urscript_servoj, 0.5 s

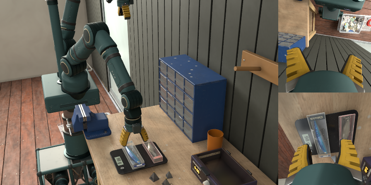R joints 64 30 -13 89 1 43 16, 214 -710 95, 0 0 -100, 100 0 0, 67. L joints -46 20 3 85 -14 91 51, 386 -72 491, 0 0 -100, 0 100 0, 87. Torso joints 181. Camera -93 -1749 823, 28 86 -42, 94 -33 -4
servoj([1.1143, 0.5178, -0.2211, 1.5472, 0.0163, 0.7531, 0.2724]) # right
rq_move(60) # right
servoj([-0.8043, 0.3477, 0.0576, 1.4839, -0.2447, 1.5806, 0.8921]) # left
rq_move(1) # left
set_torso([0.181])

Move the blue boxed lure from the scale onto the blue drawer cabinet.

servoj([1.1706, 0.6368, -0.2044, 1.5084, 0.0519, 0.6686, 0.2205]) # right
rq_move(63) # right
